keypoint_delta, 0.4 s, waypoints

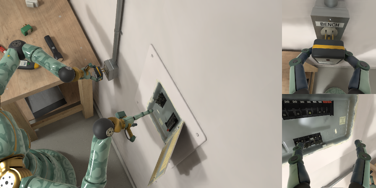R 135 1021 354, 77 50 40, -44 87 -23, 83, tips 0 -50 96, 0 49 97. L -32 1284 655, 74 56 38, 46 1 -89, 39, tips 0 24 96, 0 -26 96. Camera 2383, 12 91 40, 99 -13 0

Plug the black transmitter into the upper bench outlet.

R500500500 L509500505493500513506501487t500466483i500547469
